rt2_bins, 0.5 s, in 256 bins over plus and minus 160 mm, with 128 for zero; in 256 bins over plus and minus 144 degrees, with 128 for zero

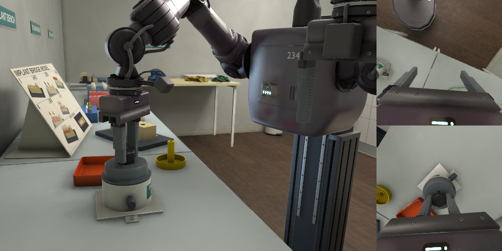R 572 -17 108, 0 0 -100, 84 54 0, 34. L 449 352 230, 0 0 -100, 0 100 0, 110. Base. Camera 829 548 310, -57 -79 -23, -81 58 2

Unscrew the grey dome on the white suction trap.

0 128 128 128 128 128 133 145 128 128 128 128 128 128 0 128 128 128
